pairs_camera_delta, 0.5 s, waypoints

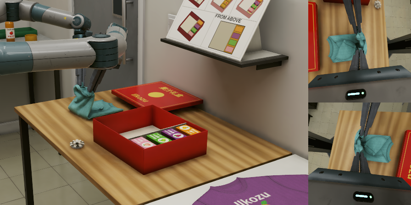R -252 -56 1919, -42 80 42, 76 6 65, 5. L -308 -81 1993, 1 99 -11, -76 -6 -65, 3. Base. Camera 714, 2 -94 -33

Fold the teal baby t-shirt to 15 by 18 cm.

R: position x=+3 y=+1 z=+3 rotation rx=-0.2 ry=-0.1 rz=+0.2 grip=-1 | L: position x=+1 y=+0 z=+1 rotation rx=-0.2 ry=-0.1 rz=+0.2 grip=+1 | base forward=+0 left=+0 turn_left=+0.0
